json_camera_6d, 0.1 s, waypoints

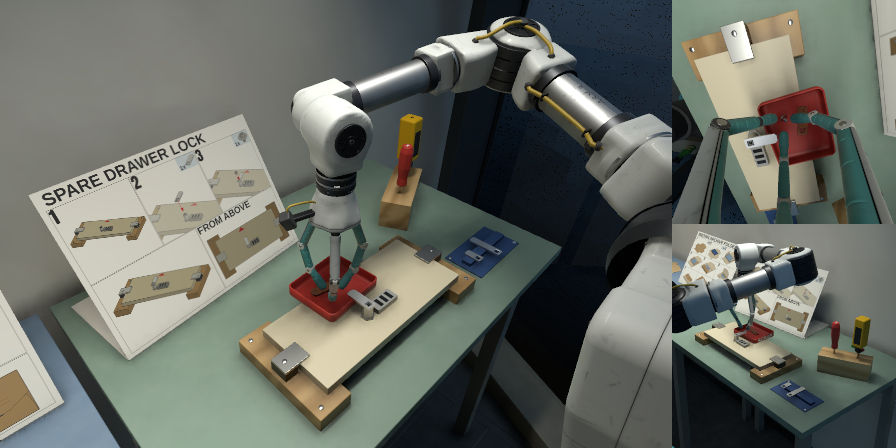R -6 110 769, -3 81 58, -4 -58 81, 23, tips 0 -18 200, 16 9 199, -16 9 199. Base. Camera 625, 3 -81 -58
{"arm": {"position": [-0.006, 0.110, 0.769], "rotation": [-0.999, -0.001, -0.049, -0.039, -0.583, 0.811], "gripper": 0.023, "thumb": [0.000, -0.018, 0.200], "index": [0.016, 0.009, 0.199], "middle": [-0.016, 0.009, 0.199]}, "base": [0.000, 0.000, 0.000]}

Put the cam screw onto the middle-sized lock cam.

{"arm": {"position": [-0.007, 0.121, 0.778], "rotation": [-0.999, 0.003, -0.054, -0.046, -0.583, 0.811], "gripper": 0.023, "thumb": [0.000, -0.018, 0.199], "index": [0.016, 0.009, 0.200], "middle": [-0.016, 0.010, 0.200]}, "base": [0.000, 0.000, 0.000]}
